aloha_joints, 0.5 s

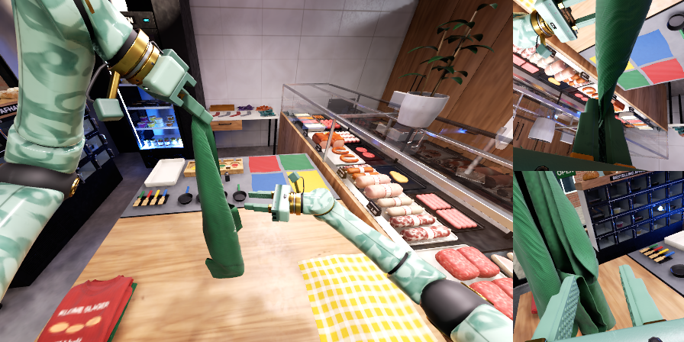R joints 49 18 -57 80 -74 48 -84, 486 90 1232, 6 99 -12, 100 -6 1, 42. L joints 83 38 -31 114 134 -137 -98, 438 172 1501, 53 -40 -75, 58 81 -2, 3. Torso joints 552. Base. Head 9 34. Camera 105 14 1608, 82 12 -57, 15 -99 0
[1.454, 0.664, -0.536, 1.995, 2.335, -2.392, -1.707, 0.02, 0.853, 0.313, -0.991, 1.398, -1.284, 0.844, -1.473, 0.38, 0.552, 0.000, 0.000, 0.000, 0.150, 0.600]

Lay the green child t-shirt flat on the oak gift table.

[1.455, 0.664, -0.537, 1.995, 2.335, -2.392, -1.707, 0.00, 0.800, 0.378, -1.021, 1.603, -1.384, 0.579, -1.194, 0.38, 0.552, 0.000, 0.000, 0.000, 0.149, 0.600]
